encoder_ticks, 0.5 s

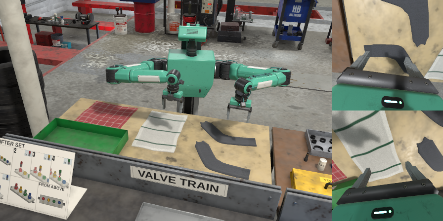R joints 104 35 -87 112 -75 96 -80, 496 -106 201, -1 0 -100, 36 93 0, 98. L joints 107 49 -93 100 103 -98 37, 581 267 206, -1 0 -100, -25 -97 0, 98. Torso joints 542. Base. Camera 1993 -60 1094, -85 -5 -52, -6 100 1
3234,2444,1063,3322,1198,3144,1133,98,3270,2609,985,3188,3221,937,2471,98,542,0,0,2048

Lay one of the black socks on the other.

3243,2343,1000,3234,1186,3082,1626,79,3229,2549,977,3052,3180,963,2059,79,541,0,0,2048
